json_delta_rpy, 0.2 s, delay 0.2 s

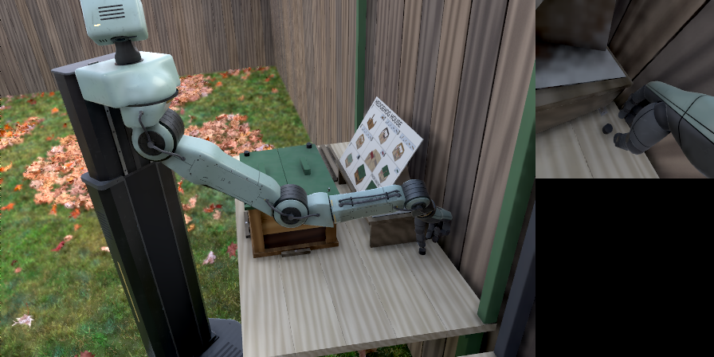R 621 530 45, 0 0 -100, 25 97 0, 31, tips 19 31 149, 31 81 150, 9 82 150, -13 49 79. Base. Camera 944 -545 897, -59 64 -49, 77 63 -9

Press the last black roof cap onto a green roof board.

{"arm": {"position": {"x": -6.1, "y": 3.0, "z": -19.1}, "rotation": {"roll": 0.0, "pitch": 0.0, "yaw": -0.5}}}
